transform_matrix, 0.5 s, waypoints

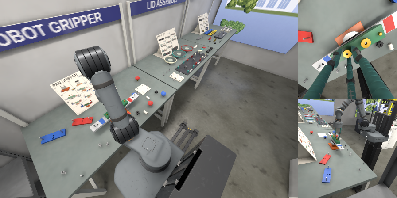R 501 -27 133, 0 0 -100, 20 -98 0, 38. Base. Camera -7 113 793, 44 -47 -77, -73 -69 0
matrix: 0.980 0.197 -0.001 0.501 0.197 -0.980 -0.001 -0.027 -0.002 0.001 -1.000 0.133; gripper: 0.038
base: 0.000 0.000 0.000

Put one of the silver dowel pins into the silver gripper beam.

matrix: 0.974 0.227 -0.002 0.493 0.227 -0.974 -0.001 -0.010 -0.002 0.001 -1.000 0.162; gripper: 0.022
